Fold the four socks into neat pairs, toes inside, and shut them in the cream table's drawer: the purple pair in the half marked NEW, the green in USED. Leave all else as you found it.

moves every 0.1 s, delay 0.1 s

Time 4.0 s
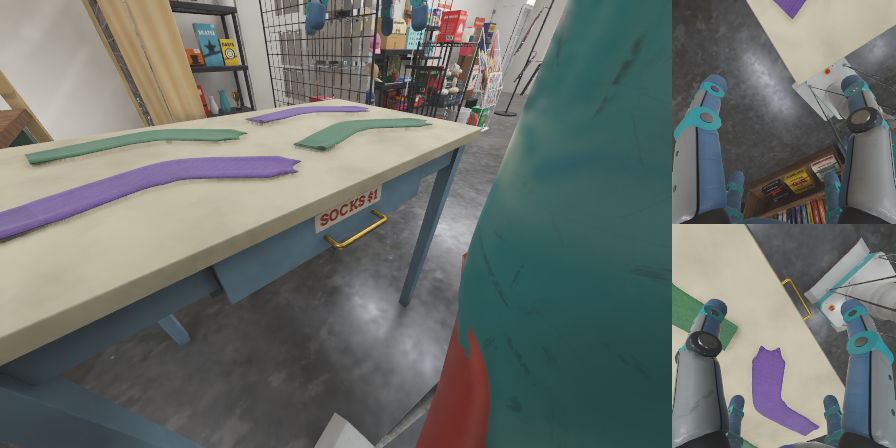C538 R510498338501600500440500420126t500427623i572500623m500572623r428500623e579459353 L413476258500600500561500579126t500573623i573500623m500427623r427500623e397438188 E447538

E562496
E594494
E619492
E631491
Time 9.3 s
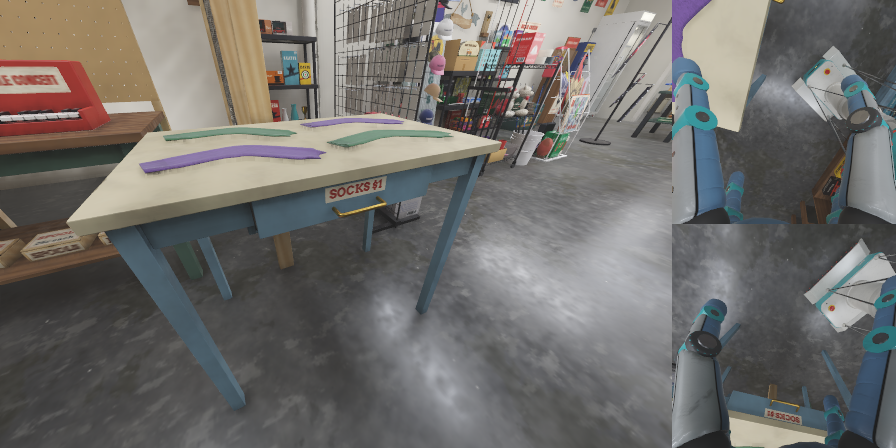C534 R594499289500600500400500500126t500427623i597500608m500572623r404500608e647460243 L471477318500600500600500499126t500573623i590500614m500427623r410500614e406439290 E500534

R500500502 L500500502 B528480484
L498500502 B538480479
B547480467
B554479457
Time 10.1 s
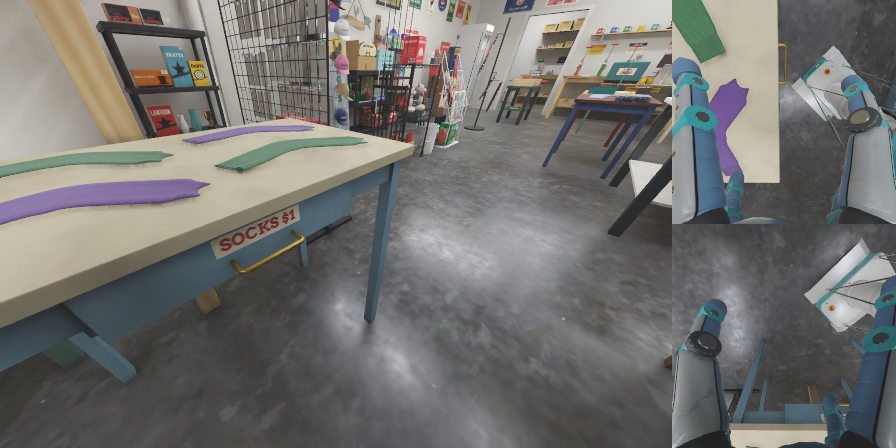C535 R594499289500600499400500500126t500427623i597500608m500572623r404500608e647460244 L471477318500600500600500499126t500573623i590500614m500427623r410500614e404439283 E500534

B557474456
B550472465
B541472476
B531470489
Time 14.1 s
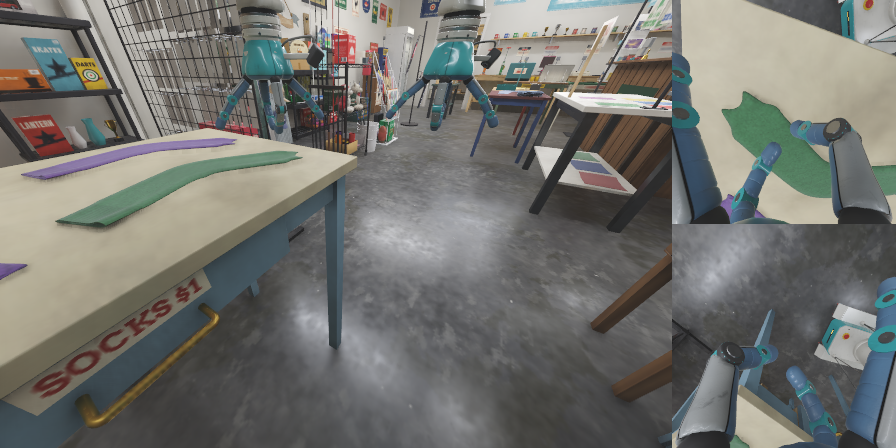C535 R552526370500600500454500411015t500483621i594500610m500512620r406500610e574474301 L475526367500600500549500413016t500517621i595500609m500488620r405500609e443471301 E500534

R500498498i501500499r499500499 Lt500503502
hold
R500498499
hold
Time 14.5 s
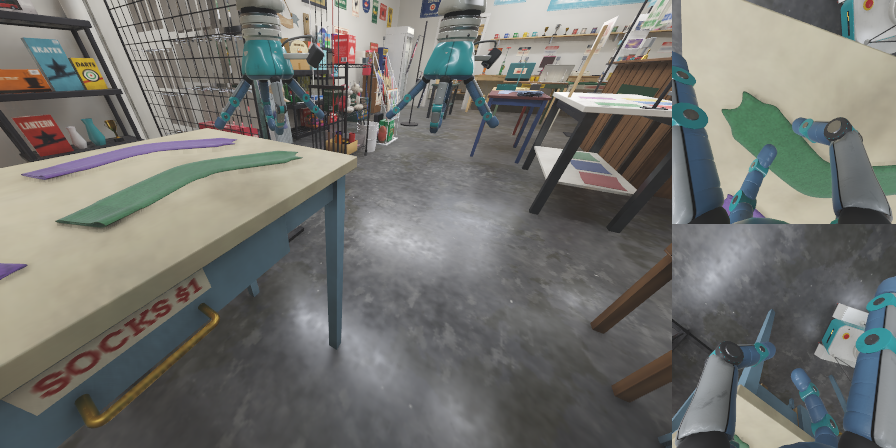C535 R552526370500600500454500411027t500480623i593500611m500520623r407500611e575474301 L475526367500600500549500413026t500520623i596500609m500480623r404500609e443471301 E500534

Ri502500498r498500498
Ri502500498r498500498 Li500500499r500500499 B501500502
Ri502500498r498500498 B504500509
Ri504500496r496500496 B508500521
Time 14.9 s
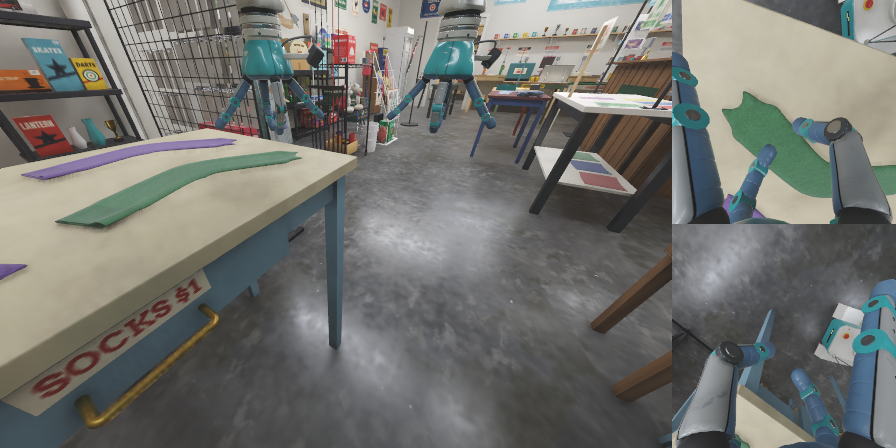C535 R552526370500600500454500411027t500480623i592500612m500520623r408500612e574474302 L475526367500600500549500413026t500520623i594500610m500480623r406500610e443471301 E500534

L499499500 B512500535
R498498499 L498499499i502500498r498500498 B516502546
Li502500498r498500498 B521504555
R498500501 L498500500i502500498r498500498 B525506560
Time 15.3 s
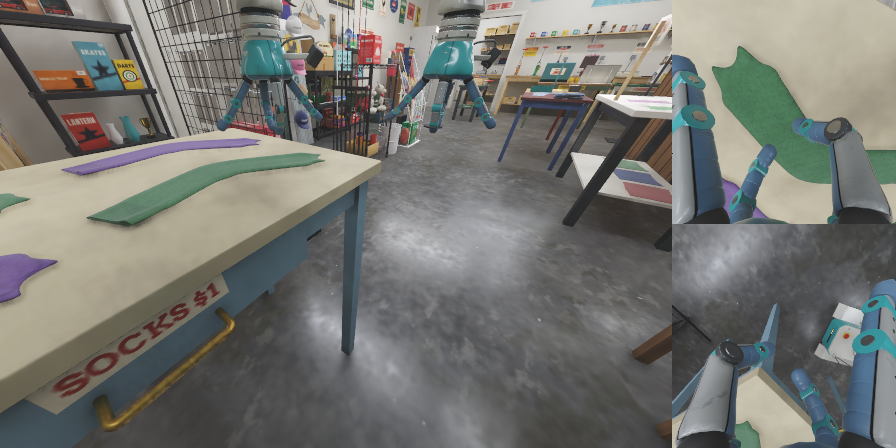C534 R551526370500600500454500411027t500480623i592500612m500520623r408500612e576474299 L475526367500600500549500413026t500520623i593500612m500480623r408500612e444471302 E500534

R499500501 Li502500498r498500498 B528508564
Li504500496r498500498 B530511560
Lr498500498 B531514552
B532516551
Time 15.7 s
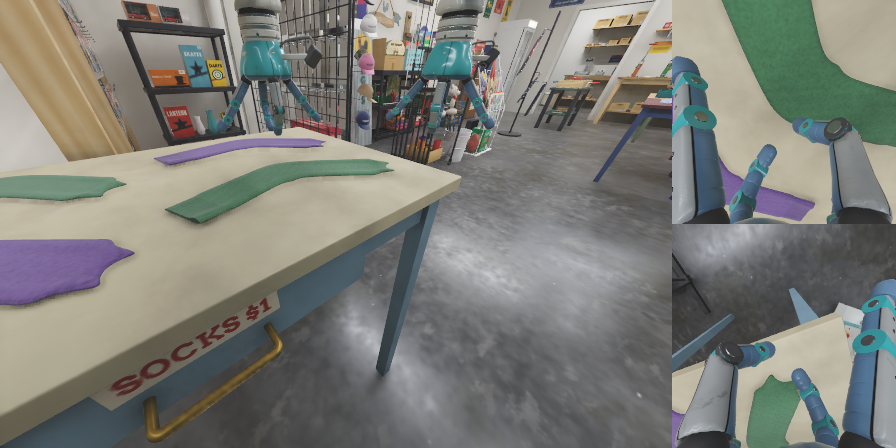C535 R551526370500600500454500411027t500480623i592500612m500520623r408500612e573474302 L474527366500600500549500413026t500520623i592500613m500480623r409500613e442471302 E500534

B532519550
Lr496500497 B531521549
B528523544
B526526538
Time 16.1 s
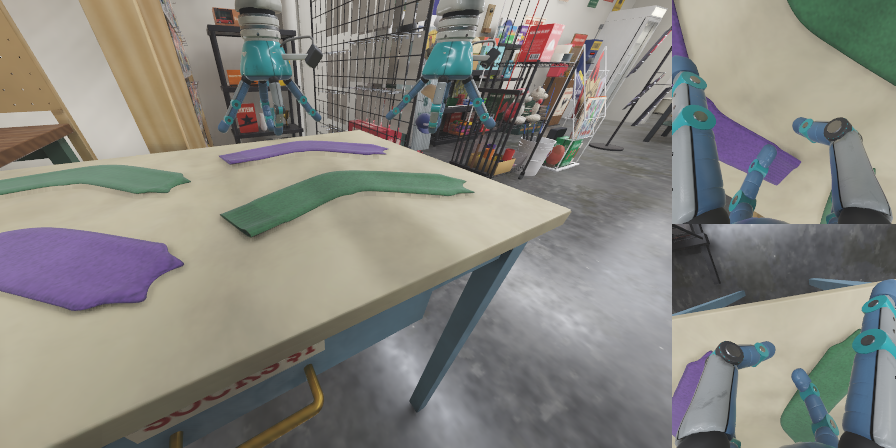C535 R551526370500600499454499411027t500480623i592500612m500520623r408500612e573474302 L474527366500600500549500413026t500520623i592500612m500480623r408500613e442471301 E500534

Lr497500497 B523528530
Lr497500497 B519530523
L500498499r497500497 B514532512
R501497498501500500500 Lr498500498 B509533501
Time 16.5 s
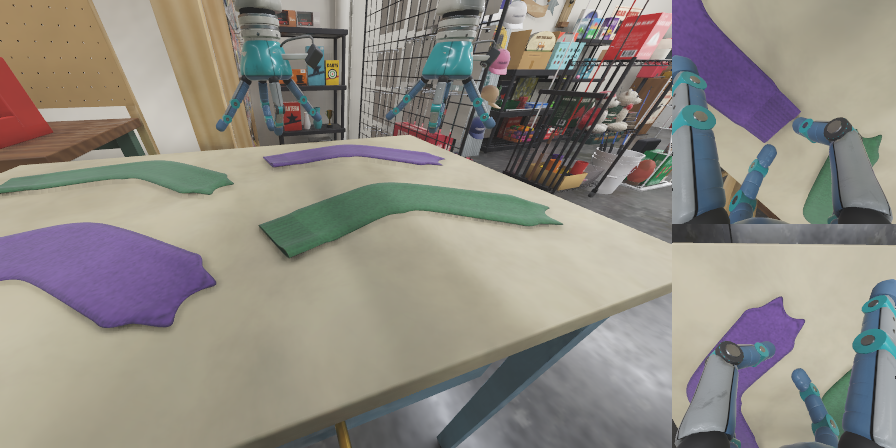C535 R551526370500600499454499411027t500480623i592500612m500520623r408500612e574474299 L474527366500600500549500413026t500520623i592500612m500480623r407500612e443471301 E500534

R502497497 L501497498 B503535490
hold
L503498497r496500496
L500498499
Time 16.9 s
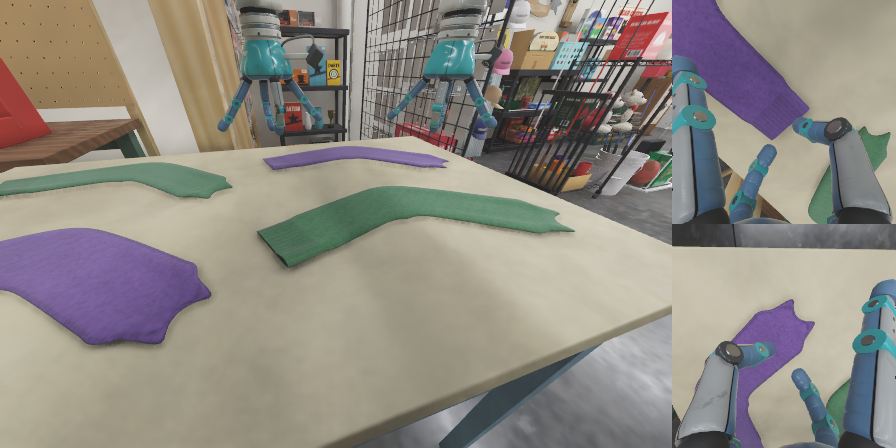C535 R552526370500600500454500411027t500480623i592500612m500520623r408500612e575474302 L475526366500600500549500413026t500520623i592500612m500480623r408500613e442471301 E500534

hold
hold
hold
hold
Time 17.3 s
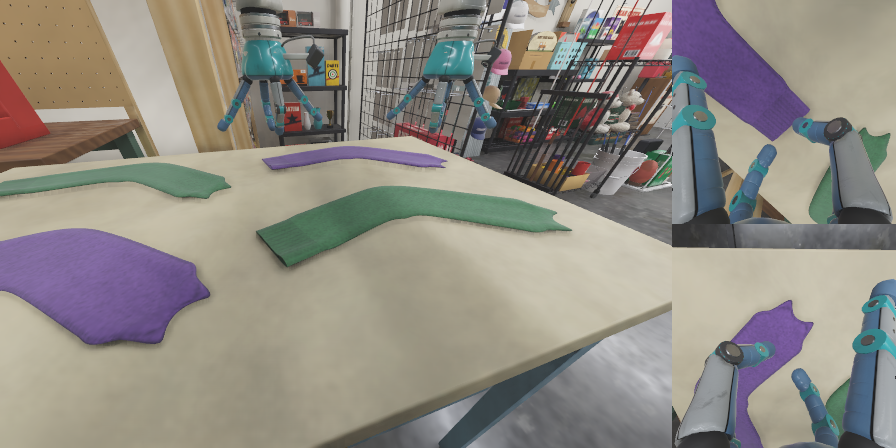C535 R551526370500600500454500411027t500480623i592500612m500520623r408500612e575474301 L475527367500600500549500413026t500520623i592500612m500480623r408500612e443471301 E500534

hold
hold
hold
R498511496500499500500 L498510496 B500500499
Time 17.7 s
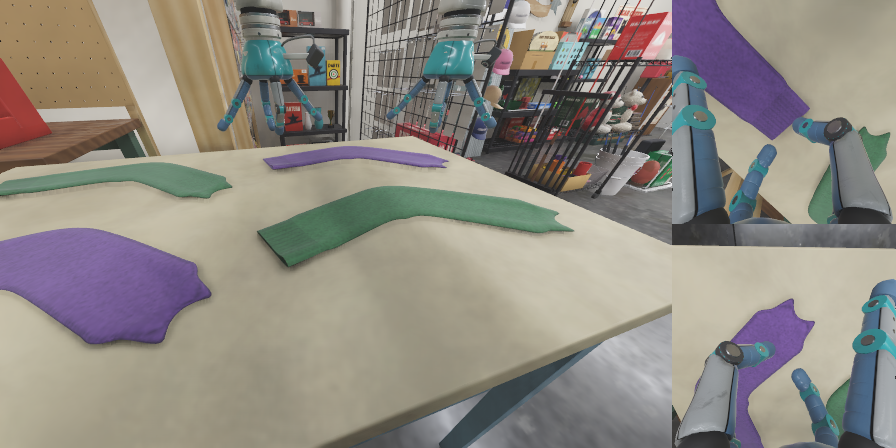C535 R551526370500600500454500411027t500480623i592500612m500520623r408500612e575474301 L475526367500600500549500413026t500520623i592500612m500480623r408500612e443471301 E500534

R496524494 L497523494
R497531496500499500500 L498530496500499500500
R494527495 L495527494
R496521495 L497521495
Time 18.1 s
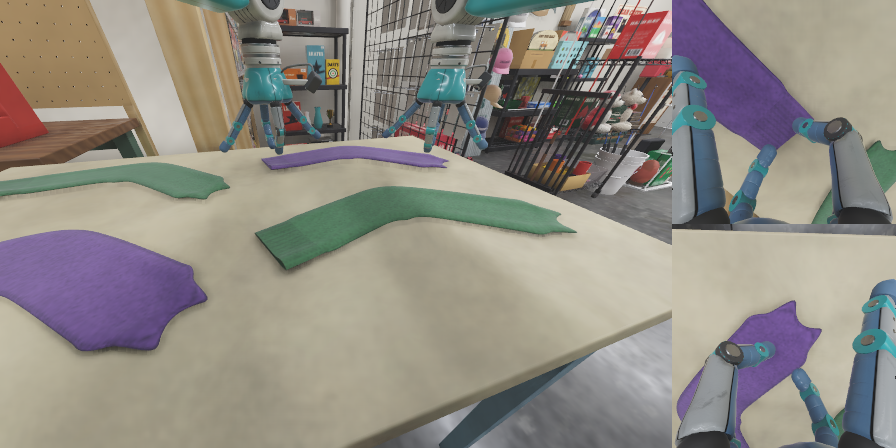C535 R550537368500600500455500411027t500480623i592500612m500520623r408500612e577479301 L474537365500600500550500413026t500520623i592500612m500480623r408500612e439475301 E500534

R501517498 L501516499
R503510500 L502509500
hold
L501500499
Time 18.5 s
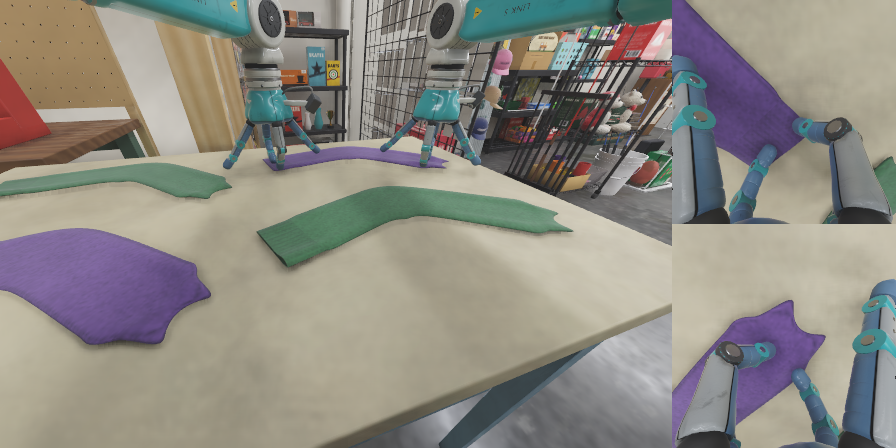C535 R550542368500600501455500410026t500480623i592500612m500519623r408500612e577483301 L473543365500600501550500413026t500520623i592500612m500480623r408500612e438479302 E500534

hold
Rm500502501 Lm500499501
Rt500499501
Lm500498501
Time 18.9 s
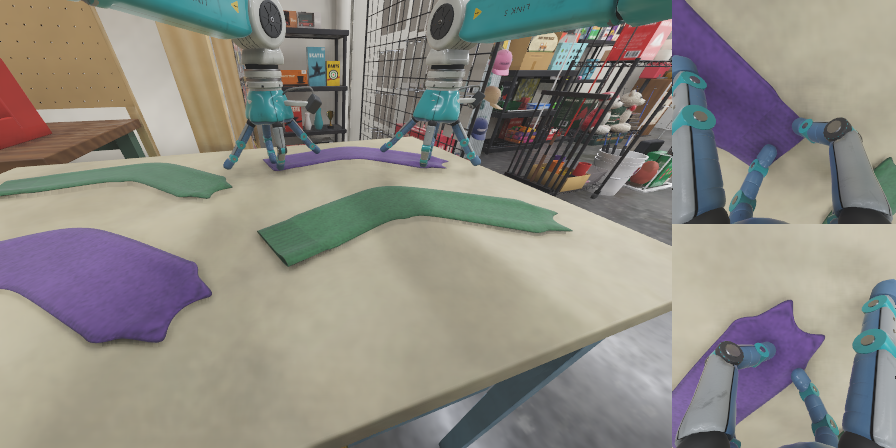C535 R550542368500600501455500410026t500480623i592500612m500519623r408500612e577483301 L474543365500600501550501413026t500520623i592500612m500481623r408500612e439479302 E500534

Rt500503501m500498501 Lt500496500m500503500
Rt500504500m500496500 Lt500495500m500504500
R500501498t500505500 L500501499
R500501498t500505500m500495500 Lt500495500m500504500
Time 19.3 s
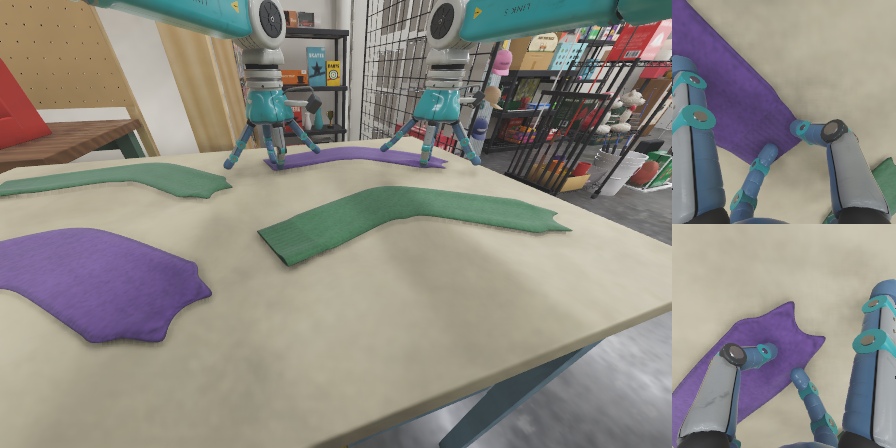C535 R550542368500600501455501410021t500483623i592500612m500517623r408500612e577483301 L474543365500600501550501413020t500516623i592500612m500483623r408500612e439479302 E500534

Rt500504500m500496500 Lt500496500m500504500
Rt500504500m500496500 L500500500t500496501
Rt500504500m500496500 Lt500496500m500503501
Rt500504500m500496500 Lt500496500m500503501
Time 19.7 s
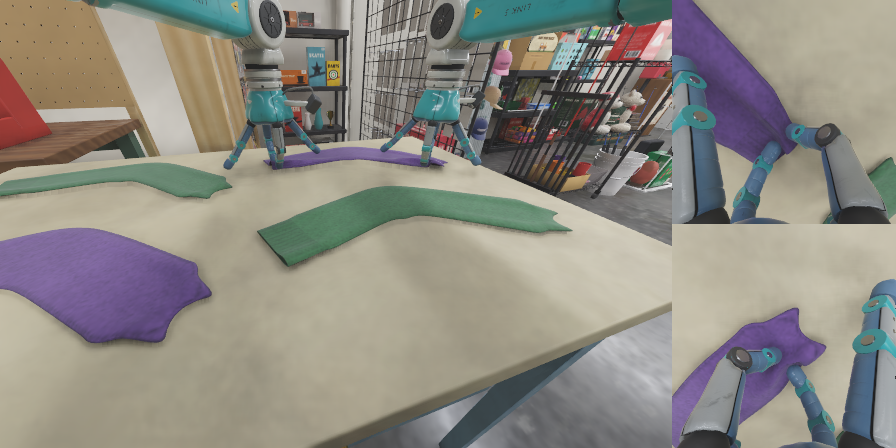C535 R550542368500600501455501410011t500488623i592500612m500513623r408500612e577483301 L474543365500600500550500413010t500511623i592500612m500487622r408500612e439479301 E500534

Rt500504501m500496501 L500501499t500495500m500504501
Rt500504500m500496500 Lt500495500m500504500
Rt500504500m500496500 Lt500495500m500505500
Rt500505500m500495500 L500501499t500495500m500505500
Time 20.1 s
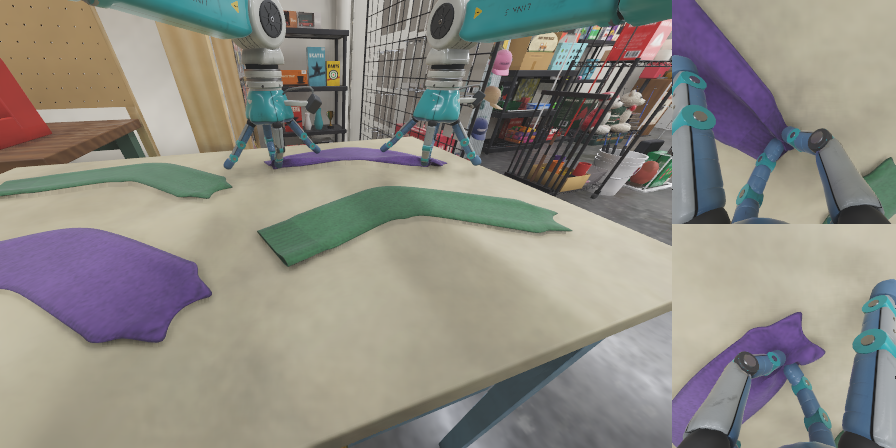C535 R550542368500600501455501410002t500493623i592500612m500509623r408500612e577483301 L474543365500600501550501413002t500506623i592500612m500491623r408500612e439479302 E500534

Rm500495500 Lt500494500m500501500
Rt500502499m500497499 L500501499t500495497m500505497
Rt500508495i503500498m500488493r497500498 Lt500489493i502500498m500515492r498500498
Rt500514492i500500499m500481488r500500499 L499501500t500485490i499500501m500523487r501500501
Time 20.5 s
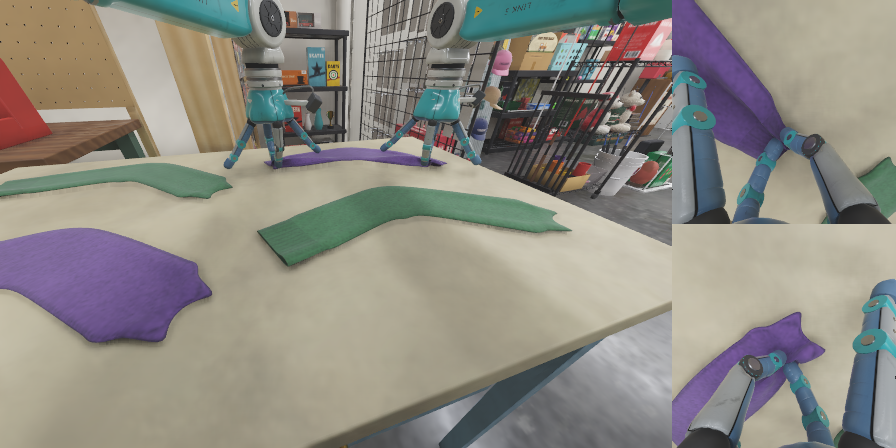C535 R550542368500600501455500410001t500494624i593500612m500508624r407500612e577483301 L474543365500600501550501413000t500504624i592500612m500491624r408500612e439479302 E500534

R500501499t500517490i497500502m500477485r503500502 Lt500484490i497500503m500524486r503500503
Ri495500504r505500504 Li496500503m500523486r504500503
Ri495500504r505500504 Li496500503r505500503
Ri494500504r506500504 Li496500503r504500503
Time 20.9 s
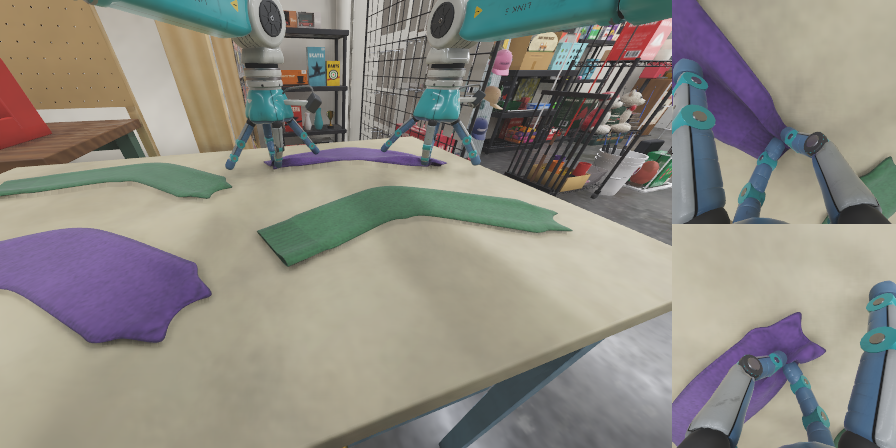C535 R550542368500600501455500410000t500494624i590500613m500508624r410500613e577483301 L474542365500600501550501413000t500505624i588500615m500492624r412500615e439479302 E500534

Ri494500504r506500504 Li496500503r505500503
Ri494500504r506500504 Li498500502r505500503
R500498499i494500503r506500503 L500497499r503500502
R501488497i495500503r505500503 L500487497r503500502
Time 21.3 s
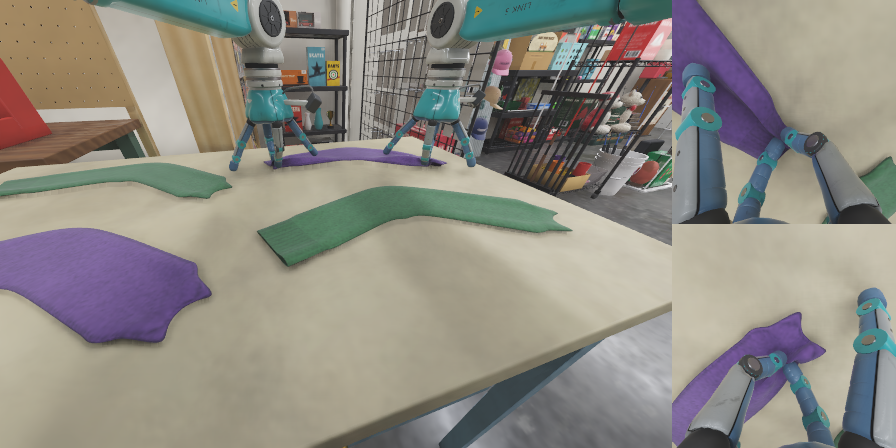C535 R550542368500600500455500410000t500494624i583500619m500508624r417500619e577483301 L474542365500600500550500413000t500505624i584500618m500492624r418500619e438479301 E500534

R501475494i496500502r504500502 L501475494r503500501
R501462490i496500502r504500502 L501461489r501500501
R500455485 L501454485i501500499
R501451481 L501451481r502500501
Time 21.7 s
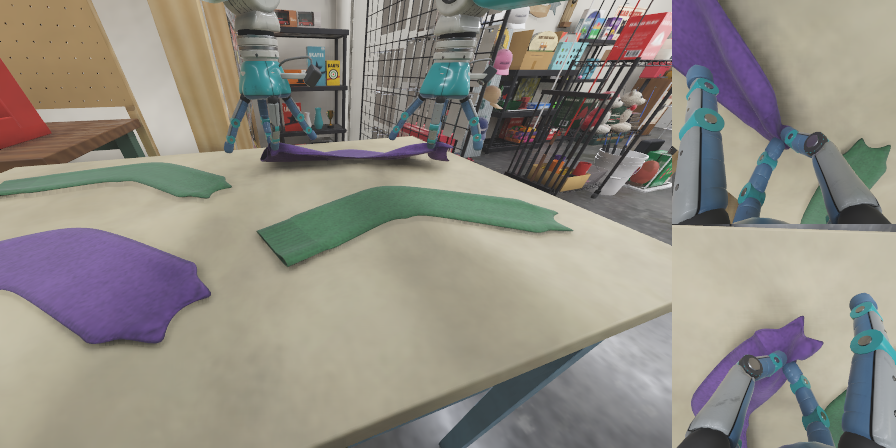C535 R550531365500600501455501410000t500494624i578500621m500508624r422500621e583479301 L474530362500600501550501413000t500505624i583500619m500492624r419500620e433473302 E500534

R498453476i498500501r502500501 L499453478499501500500r499500499
R488461470499502500500i498500501r502500501 L490461476499503500500r497500498
R477472465499505500500 L479473476499504500500r499500499
R468485463499506500500 L470486478500506500500r501500501
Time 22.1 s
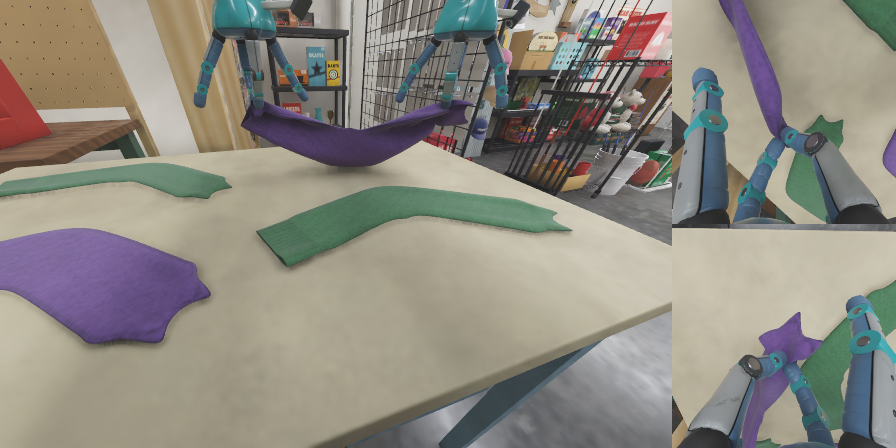C535 R545512352500600500452501412000t500494624i576500622m500508624r424500622e593470299 L470511351500600500547500412000t500505624i580500620m500492624r417500619e418461300 E500534

R464494462499507500500 L467494480500507500500r502500501
R462497462500508501500e492497503 L465498480499507500500r502500501
R461498462500508501500e489493503 L465498480499507500500r497500498
R461497462499507500500 L465497480499508500500
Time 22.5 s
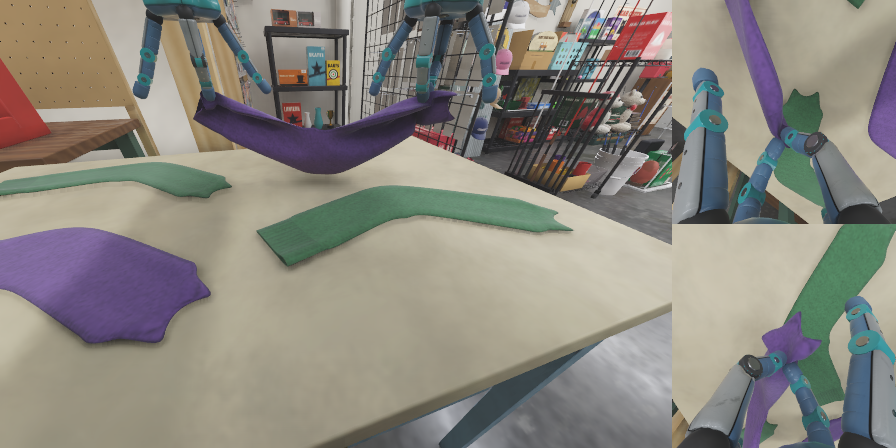C535 R531510337500600501444501417000t500494624i576500622m500507624r424500622e592469299 L456510344500600500538500408000t500505624i580500620m500492624r422500621e405460295 E500534

R462497462499507500500 L465497481500508500500
R462498462500508500500 L465498481500507500500
R462498462500508500500 L466498481499507500500
R464497464499507501500 L467498482499507500500
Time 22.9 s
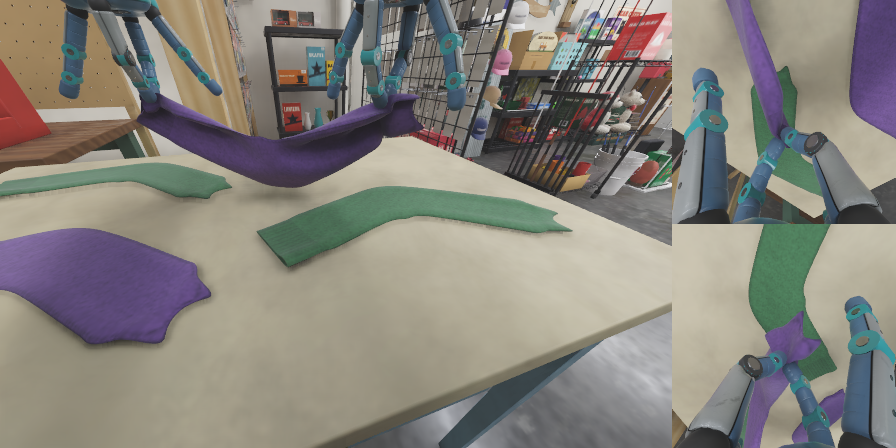C535 R514510321501600500435501424000t500494624i576500622m500507624r424500622e584468300 L441510336500600500528500404000t500505624i580500620m500492624r417500619e389460287 E500534

R468497469499506501500 L471498484500506500500
R474498474500505500500 L477498486500505500500
R481498480500504500500 L483498489
R490498489 L491498495499502501500
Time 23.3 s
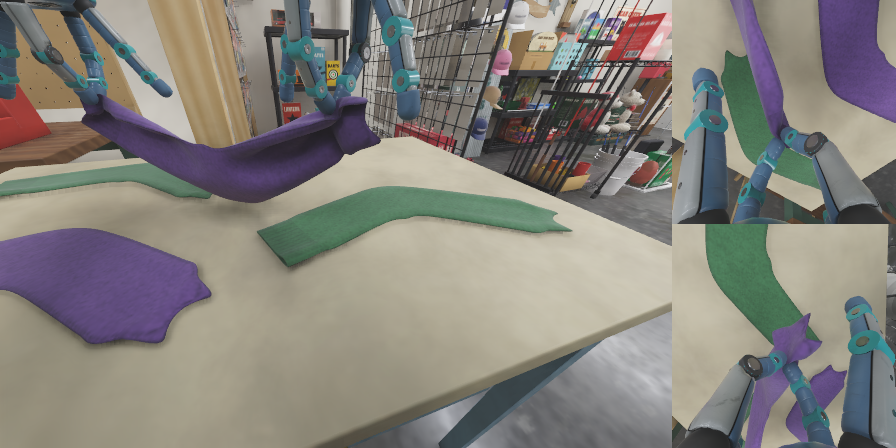C535 R502509308500600500429500430000t500494624i576500622m500507624r424500622e574467301 L429509329500600500519500402000t500505624i580500620m500492624r417500619e379459278 E500534

R498499497
L501499500500500500500
hold
hold
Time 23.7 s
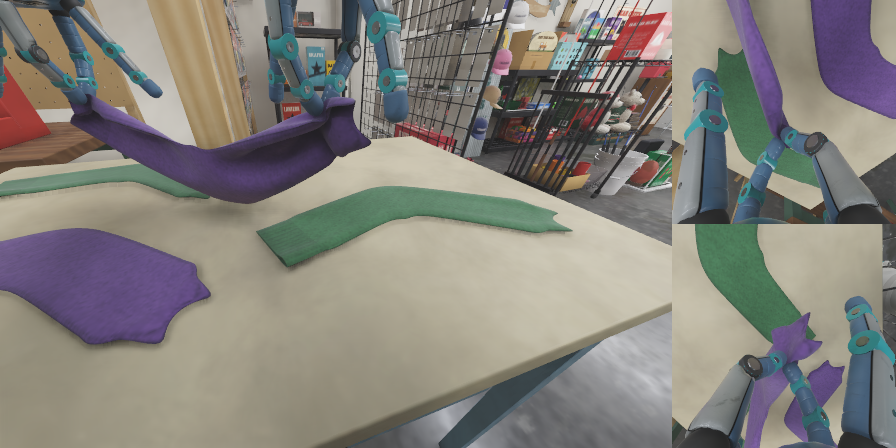C535 R500509307500600500428500431000t500494624i576500622m500507624r424500622e572467301 L428509329500600499518499402000t500505624i580500620m500492624r417500619e378459276 E500534

hold
hold
L500498499 B499500501
B491500505
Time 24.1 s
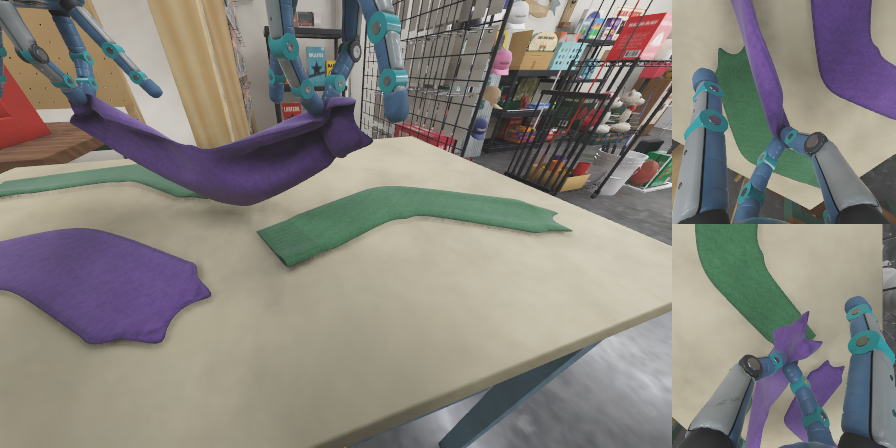C535 R500509307500600500428500431000t500494624i576500622m500507624r424500622e572467301 L428509329500600499518499402000t500505624i580500620m500492624r417500619e378459276 E500534

B476500513
B462499524
L499496494 B453499533
B450499534
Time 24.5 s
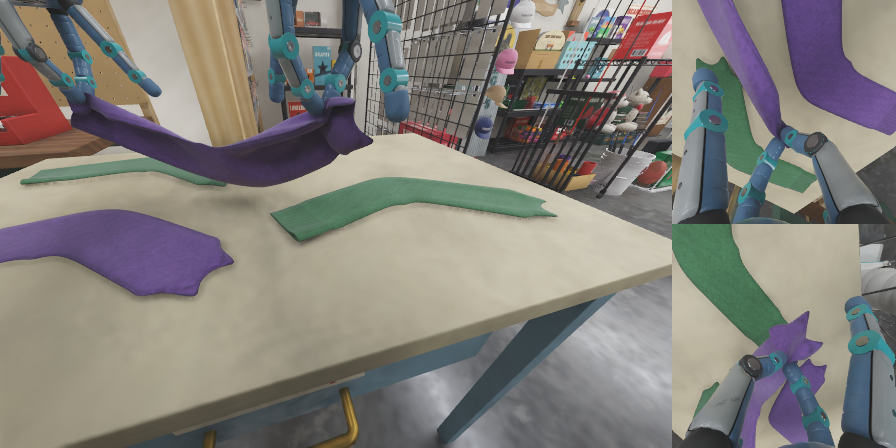C535 R500509307500600500428500431000t500494624i576500622m500507624r424500622e572467302 L428509328500600499518499402000t500505624i580500620m500492624r417500619e377459276 E500534

R500500501 B453499536
B463500532
B477501525
hold
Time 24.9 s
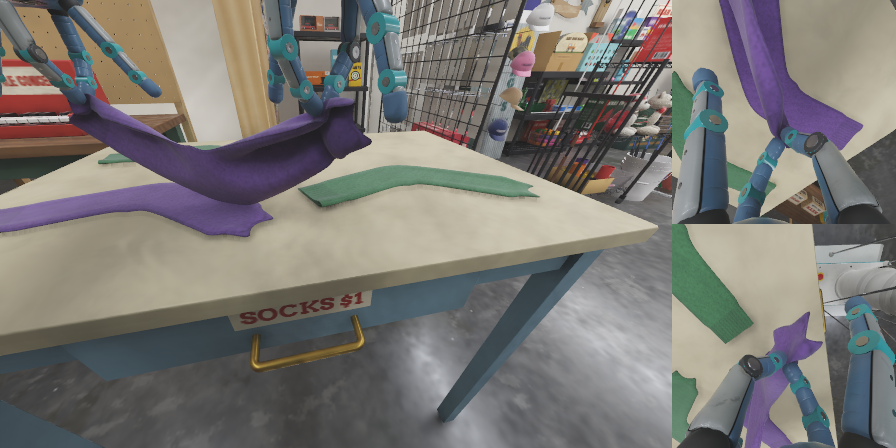C534 R500509307500600500428500431000t500494624i576500622m500507624r424500622e571467302 L428509329500600500518500402000t500505624i580500620m500492624r417500619e377459277 E500534

hold
R501499501
L501498498
hold
